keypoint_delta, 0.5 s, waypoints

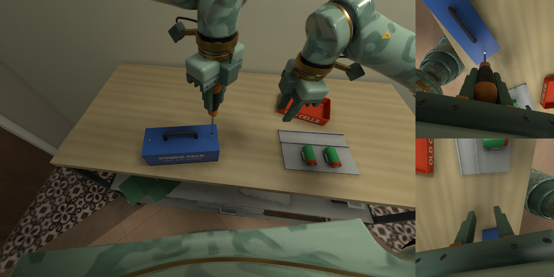R 212 330 299, 0 100 0, 8 0 -100, 34. L 15 278 284, 0 100 0, 71 0 70, 28. Base. Camera 521, 0 84 54, 100 0 0

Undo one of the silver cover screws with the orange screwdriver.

R500500500 L498499498485501459516501540 B500500500
